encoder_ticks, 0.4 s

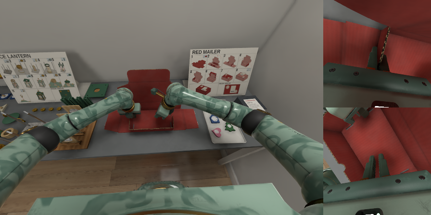R joints 61 22 -71 96 83 -83 19, 482 4 69, 12 41 -90, 94 -34 -3, 10. L joints 57 29 -68 92 76 -101 88, 515 147 17, 19 0 -98, 0 -100 0, 3. Torso joints 295. Base. Head -3 53. Camera 155 -4 571, 60 -3 -80, -5 -100 0
2739,2302,1242,3138,2991,1102,2270,10,2692,2379,1277,3095,2913,899,3044,3,295,0,0,2048,2014,2654

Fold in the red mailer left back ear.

2717,2468,1316,3267,3029,1123,2568,0,2690,2373,1274,3078,2909,904,3036,5,294,0,0,2048,2014,2655
